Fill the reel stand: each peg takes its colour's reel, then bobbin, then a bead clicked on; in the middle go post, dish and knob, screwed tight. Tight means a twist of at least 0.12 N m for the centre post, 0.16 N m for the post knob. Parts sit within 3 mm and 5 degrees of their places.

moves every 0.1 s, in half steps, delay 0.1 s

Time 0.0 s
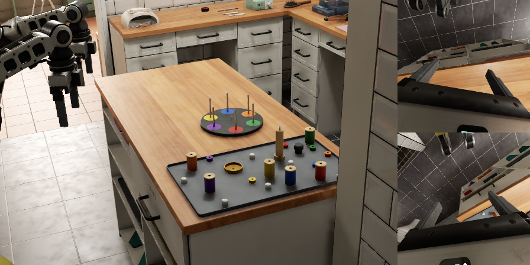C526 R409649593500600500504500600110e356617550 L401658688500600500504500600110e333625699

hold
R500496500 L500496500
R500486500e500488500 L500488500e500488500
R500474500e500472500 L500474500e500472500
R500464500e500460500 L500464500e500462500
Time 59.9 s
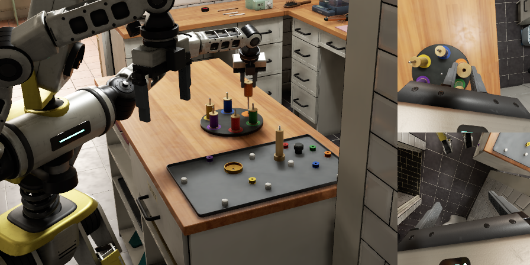C526 R479610505500600500560500580110e411578499 L535686725499593538600500502029e473631668

L501580498
L501570498
L500540500
hold
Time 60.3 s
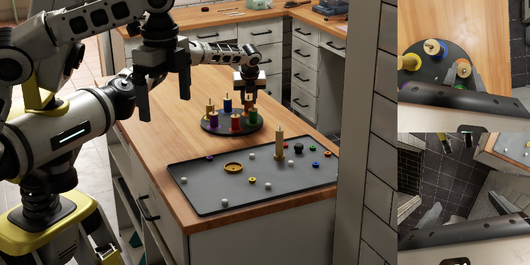C526 R479610505500600500560500580110e411578499 L535702725499593538600500502029e475635668

hold
hold
hold
L500500500500500500512
hold
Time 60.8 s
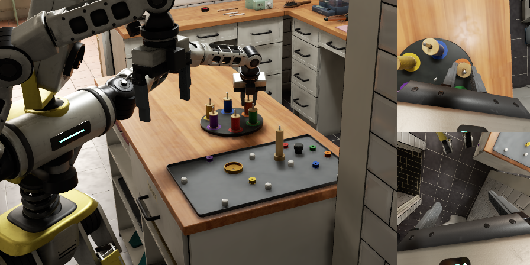C526 R479610505500600500560500580110e411578499 L535702725499593537600500502031e475636667

hold
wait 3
L501468498
L499438491
L497426469496500499500
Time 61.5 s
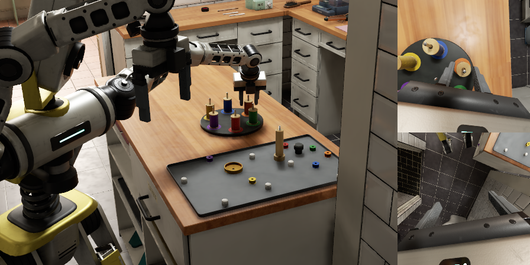C526 R480610505500600500560500580110e411578499 L535700724499593537600500502041e475635668

L498430444494500500500
L496458419494500500500
L494492402491498501497
L495514395489498500500
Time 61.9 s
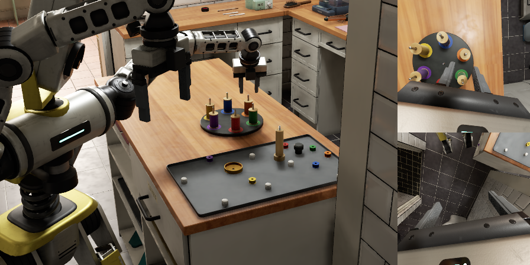C526 R479610505500600500560500580110e411578499 L534686713500594534600500502041e467628670

L495522395489498500500
L495526395489498500500
L495526393487500500500
L495524393487500500500
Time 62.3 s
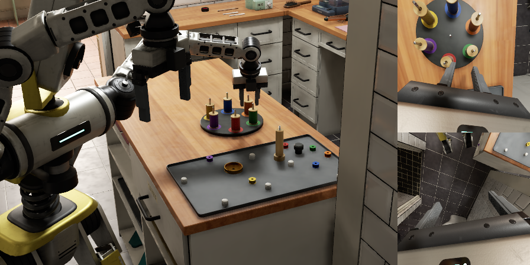C526 R479610505500600500560500580110e411578499 L533690690499596528600500503038e462626671

L495524395489498500497
L495524395489498500500e511514500
L496524396489500500500
L496522398489500500500
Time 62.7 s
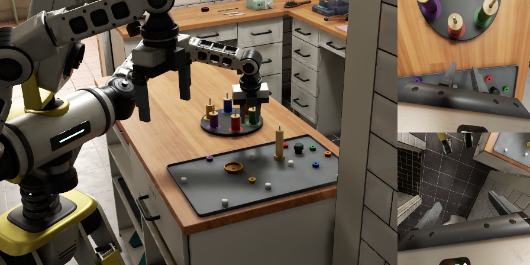C526 R479610505500600500560500580110e411578499 L532695667499598520600500504035e463627671

L495522395489500500500
L495522395489498500500
L495522395489498500497
L496522398489500500500
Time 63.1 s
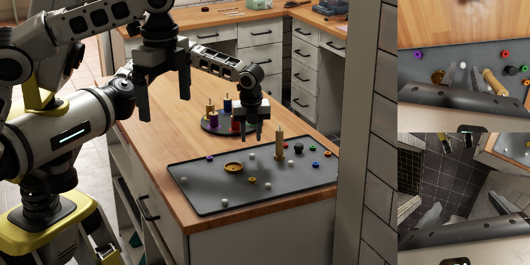C526 R479610505500600500560500580110e411578499 L531700644500599512600500504035e469630670

L496522398489500500500
L496522398490500498500
L494522402490500498500
L496518419492498499500
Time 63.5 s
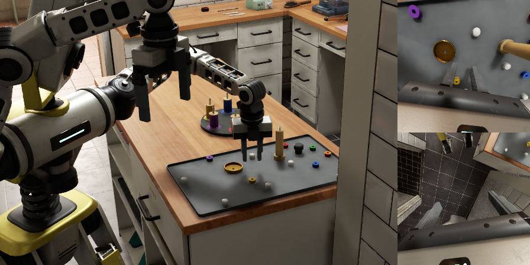C526 R479610505500600500560500580110e411578499 L529704621500600505600500505032e478635666

L498512442494498500500
L499506470496500500500
hold
L500500500
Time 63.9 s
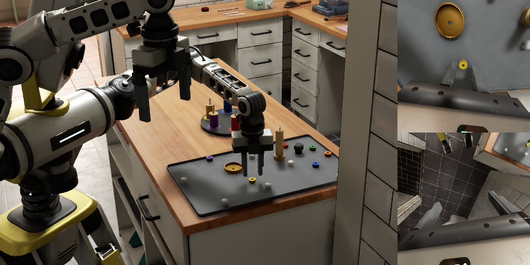C526 R479610505500600500560500580110e411578499 L529707607500600500600500506032e484638662

L500500500
L500502500
L500514500
L500526500
L500526500
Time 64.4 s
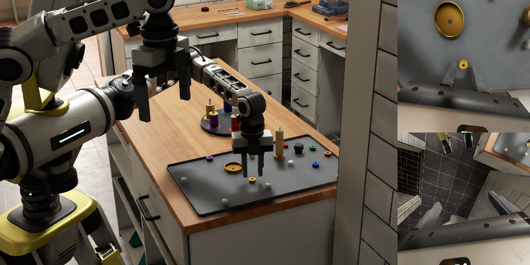C526 R479610505500600500560500580110e411578499 L529709607500600500600500505032e484639662

L500522500
L499512502
L499504502
hold
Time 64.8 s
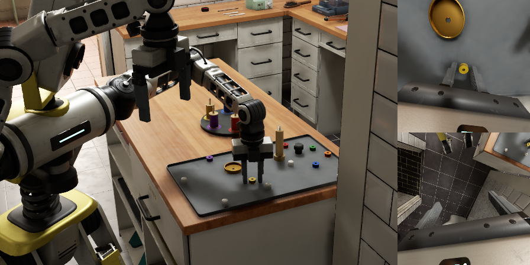C526 R479610505500600500560500580110e411578499 L529713607500600500600500505032e485639662

L500500500500500500483
hold
hold
hold
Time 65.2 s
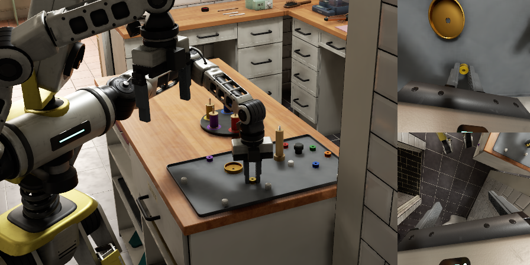C526 R479610505500600500560500580110e411578499 L529713607500600500600500505020e485639662

hold
L500500500500500500494
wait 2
L493482525500498500500
L487464553500496500500
L479460578500494500500e435466535
L476468593500492500500
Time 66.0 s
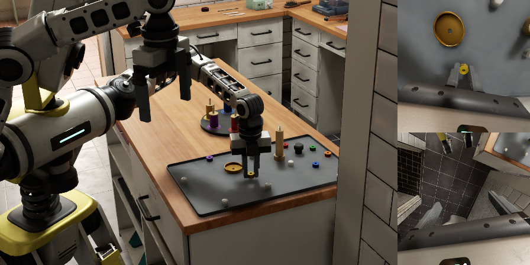C526 R480610505500600500560500580110e411578499 L527709613500600500600500507019e480636665

L475474602500490500500
L474476603500490500500
L475476602500490500500
L475476602500492500500
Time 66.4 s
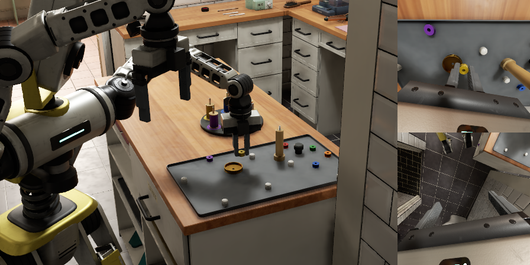C526 R479610505500600500560500580110e411578499 L522703635500600500599500514019e463627671

L475476602502492501500
L474476603502490501500e445492505
L474476603500490500500
L475476602500490500500
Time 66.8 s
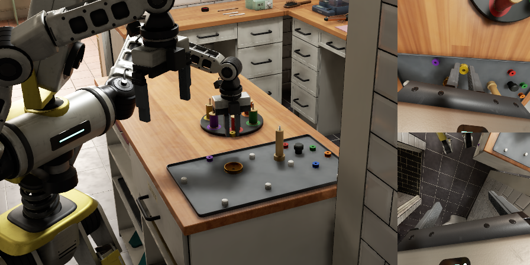C526 R479610505500600500560500580110e411578499 L516698657500600500598500521019e448623673

L473476601502492501500
L473476601502492501500
L475476602500490500500
L475476602500490500500
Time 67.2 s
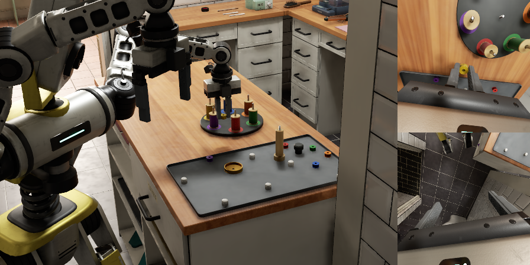C526 R479610505500600500560500580110e411578499 L510692680500600500596500527019e440622673

L474476603502492501500
L475476602502492501500
L475480602500490500500
L476488598500490500500
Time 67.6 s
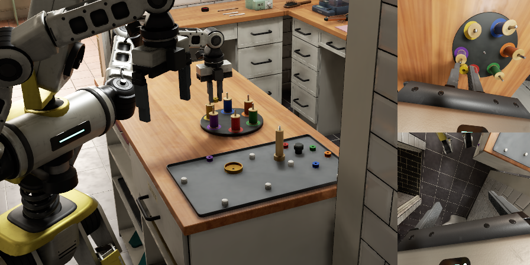C526 R479610505500600500560500580110e411578499 L505687703500600500594500534019e439623674

L483510573502494501500
L490528543502496501500
L497522518
hold
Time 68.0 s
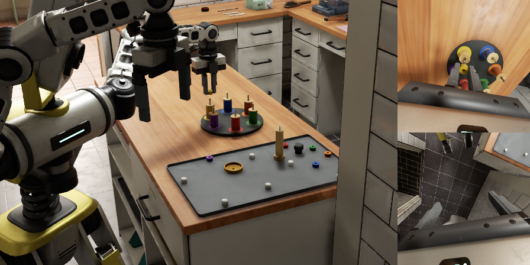C526 R479610505500600500560500580110e411578499 L501688719500600499592500539019e444627675

hold
L500500500
L500502500
L500508500
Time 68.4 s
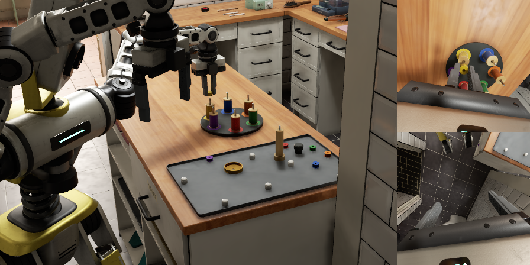C526 R479610505500600500560500580110e411578499 L500689720500600500592500539019e444628675

L500514500
L500516500
L500514500
L500512500
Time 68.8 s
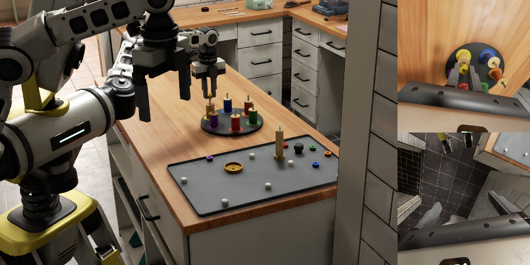C526 R479610505500600500560500580110e411578499 L500692720500600500592500539019e444629675

L500514500
L500522500
L500528500
L500518500
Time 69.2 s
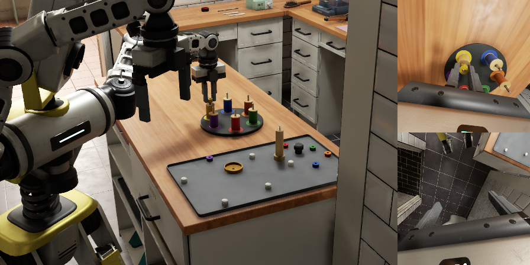C526 R479610505500600500560500580110e411578499 L500696719500600500592500539019e445630675

hold
hold
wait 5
L497500501500500500510
hold
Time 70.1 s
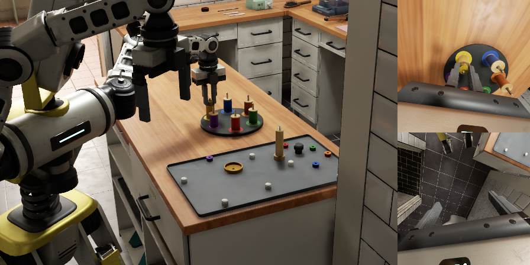C526 R479610505500600500560500580110e411578499 L500698719500600500592500539019e445631675

L500500500
hold
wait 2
L507468494
L516438485
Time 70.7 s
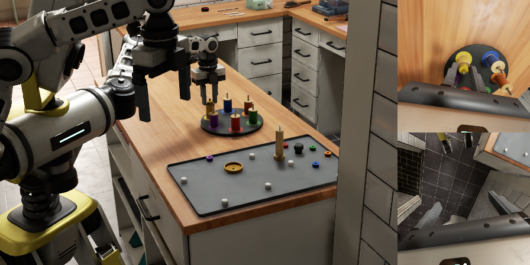C526 R479610505500600500560500580110e411578499 L500697719500600500592500539029e445630675

L536438462498500499500
L559458441496502499500
L572484429496502499500
L576506424494500498500
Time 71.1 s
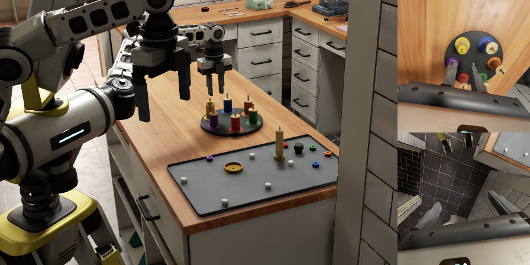C526 R479610505500600500560500580110e411578499 L508686712501600498592500539029e447626674

L576516422494500498500
L576518422494502498500
L578516424494502498500
L578516424495502496500
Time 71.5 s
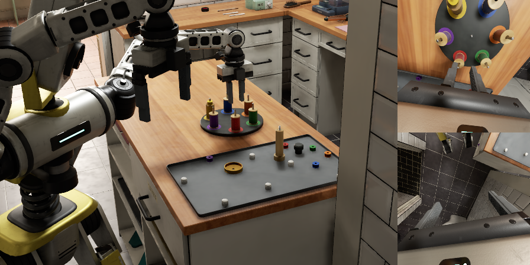C526 R479610505500600500560500580110e411578499 L525688694502600495593500538029e456628673

L576516424495502496500
L574518423494502498500
L576518424494500498500
L575522426494500498500
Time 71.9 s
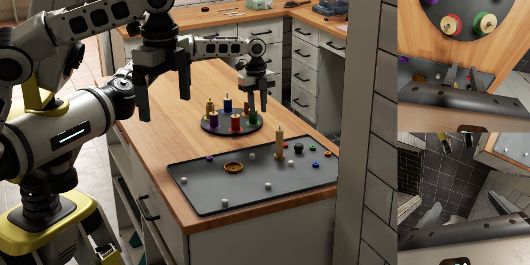C526 R479610505500600500560500580110e411578499 L542692678503600491593500537029e469632670

L569538430
L559552439496502499500
L540556462
L519550484499500497500
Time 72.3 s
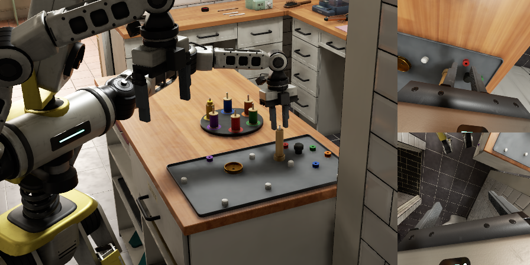C526 R479610505500600500560500580110e411578499 L557700662504599487593501536029e483638663

L507530494
hold
hold
hold
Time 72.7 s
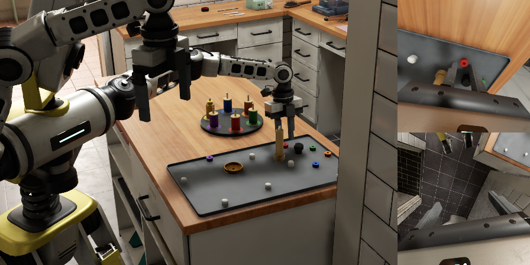C526 R479610505500600500560500580110e411578499 L559707660505599487593500536029e486640661

L500514500
L500526500
L500528500
L500522500
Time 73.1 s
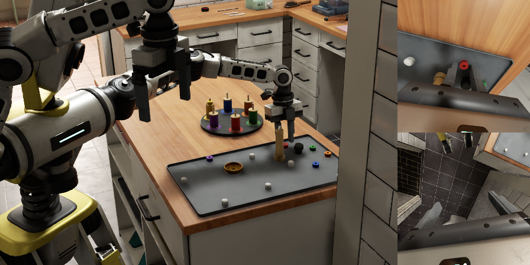C526 R479610505500600500560500580110e411578499 L559710660505599487593500536029e486641661

L500512500
hold
hold
L500500500500500500486
